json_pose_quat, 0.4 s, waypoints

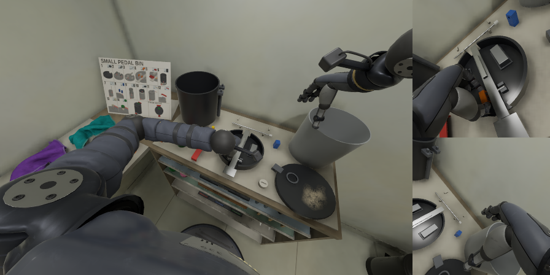R 536 -114 282, 0 0 -100, 96 30 0, 96, tips 15 -12 123, 21 106 124, 4 106 125, -13 107 122, -28 104 102. L 456 63 36, -2 -1 -100, -100 5 2, 13, tips 15 -27 124, 15 -64 125, 6 -45 63, -10 -42 56, -22 -41 51. Base. Camera 119 31 547, 58 26 -77, 41 -91 0
{"right": {"position": [0.536, -0.114, 0.282], "rotation": [0.000, -0.594, -0.805, -0.001], "gripper": 0.096, "thumb": [0.015, -0.012, 0.123], "index": [0.021, 0.106, 0.124], "middle": [0.004, 0.106, 0.125], "ring": [-0.013, 0.107, 0.122], "little": [-0.028, 0.104, 0.102]}, "left": {"position": [0.456, 0.063, 0.036], "rotation": [0.012, 0.688, -0.725, -0.003], "gripper": 0.013, "thumb": [0.015, -0.027, 0.124], "index": [0.015, -0.064, 0.125], "middle": [0.006, -0.045, 0.063], "ring": [-0.010, -0.042, 0.056], "little": [-0.022, -0.041, 0.051]}, "base": [0.000, 0.000, 0.000]}

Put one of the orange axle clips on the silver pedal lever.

{"right": {"rotation": [0.000, -0.596, -0.803, -0.002]}, "left": {"position": [0.456, 0.064, 0.034], "rotation": [0.009, 0.688, -0.726, -0.001], "gripper": 0.011, "thumb": [0.014, -0.026, 0.124], "index": [0.015, -0.065, 0.125], "ring": [-0.010, -0.042, 0.057], "little": [-0.021, -0.041, 0.051]}, "base": [0.000, 0.000, 0.001]}
